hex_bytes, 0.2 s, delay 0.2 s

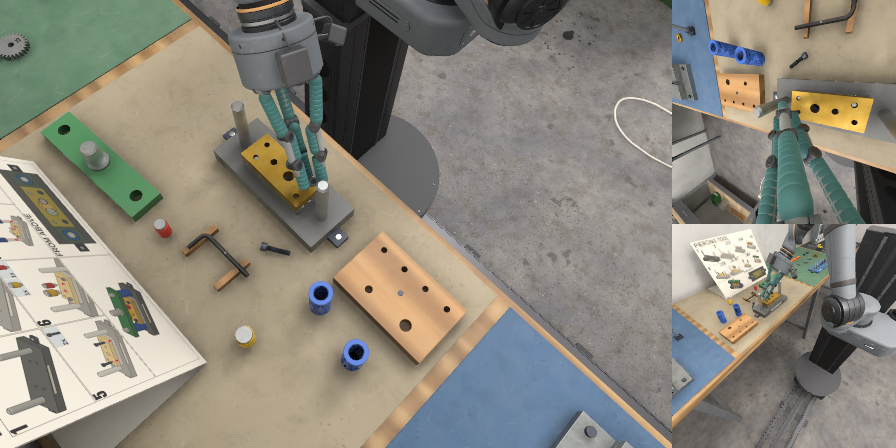R -8 588 321, 24 82 -52, -96 28 -1, 15. Base. Camera 1564, 4 92 39, 100 -5 0

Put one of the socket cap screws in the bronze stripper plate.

7F080E80C800800800FF9800800800
